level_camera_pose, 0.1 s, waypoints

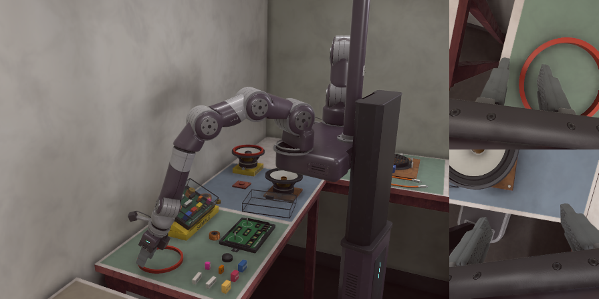R 410 662 1839, -36 93 5, 13 -1 99, 94. L -269 776 1199, -40 90 15, 36 0 93, 40. Base. Camera 828, -1 32 95, 100 2 0
R603666710464593505513499599094 L433694550460590515536500593040 B500500500

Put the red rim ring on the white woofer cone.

R603666710464593505512499599094 L433694550460590516537500593040 B501500500
